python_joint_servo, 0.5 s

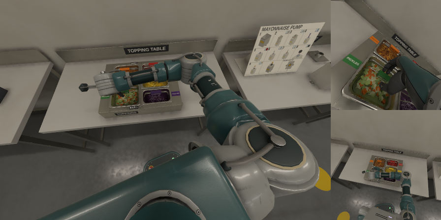R joints 71 16 -88 101 33 -96 97, 538 60 111, 3 0 -100, 97 -26 3, 32, tips 15 23 124, 24 70 125, 6 71 126, -10 40 62, -21 40 56. Torso joints 700. Base. Camera 112 -25 618, 41 -16 -90, -37 -93 0
arm.servo_j([1.241, 0.287, -1.542, 1.766, 0.574, -1.668, 1.701])
arm.gripper.move(0.032)
arm.move_thumb(0.015, 0.023, 0.124)
arm.move_index(0.024, 0.070, 0.125)
arm.move_middle(0.006, 0.071, 0.126)
arm.move_ring(-0.010, 0.040, 0.062)
arm.move_little(-0.021, 0.040, 0.056)
torso.move(0.700)
base.move(0.000, 0.000, 0.000)

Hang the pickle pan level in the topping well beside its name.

arm.servo_j([1.337, 0.329, -1.450, 1.903, 0.694, -1.804, 1.686])
arm.gripper.move(0.048)
arm.move_thumb(0.015, 0.014, 0.124)
arm.move_index(0.024, 0.079, 0.125)
arm.move_middle(0.006, 0.080, 0.126)
arm.move_ring(-0.010, 0.040, 0.065)
arm.move_little(-0.021, 0.040, 0.059)
